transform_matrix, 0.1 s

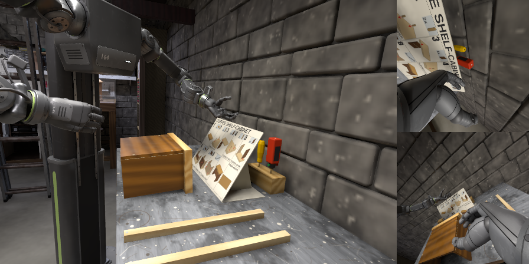R 283 -279 337, -47 85 -22, 88 45 -13, 30, tips 12 18 104, 18 61 105, 3 61 106, -10 62 102, -23 63 92. L 517 226 347, 89 -37 26, -37 -27 89, 62, tips 12 -2 104, 20 -76 105, 5 -77 105, -8 -34 55, -18 -33 50. Base. Camera 740 -671 406, -37 91 -19, 92 39 5
right matrix: 0.011 0.882 -0.472 0.283 0.257 0.454 0.853 -0.279 0.966 -0.131 -0.221 0.337; gripper: 0.030; thumb: 0.012 0.018 0.104; index: 0.018 0.061 0.105; middle: 0.003 0.061 0.106; ring: -0.010 0.062 0.102; little: -0.023 0.063 0.092
left matrix: 0.260 -0.373 0.891 0.517 0.886 -0.274 -0.373 0.226 0.383 0.886 0.260 0.347; gripper: 0.062; thumb: 0.012 -0.002 0.104; index: 0.020 -0.076 0.105; middle: 0.005 -0.077 0.105; ring: -0.008 -0.034 0.055; little: -0.018 -0.033 0.050
base: 0.000 0.000 0.000

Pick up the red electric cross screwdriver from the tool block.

right index: 0.017 0.061 0.106
left matrix: 0.131 -0.276 0.952 0.527 0.983 -0.088 -0.160 0.227 0.128 0.957 0.260 0.348; ring: -0.008 -0.034 0.056; little: -0.019 -0.033 0.049
